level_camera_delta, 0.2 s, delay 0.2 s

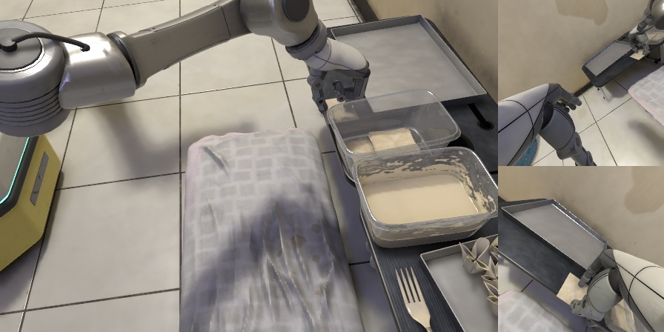R 114 498 589, -4 100 0, 99 4 14, 15, tips 15 30 134, 16 74 136, 7 47 80, -11 44 71. L -171 345 907, 0 100 0, -99 0 -11, 104, tips 9 10 133, 25 -112 135, 6 -113 135, -11 -113 131. Camera 750, -6 74 67, 100 8 0

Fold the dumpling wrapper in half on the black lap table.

R501506500499500509485t501510497i502487496m500500496r500500497 L500500501
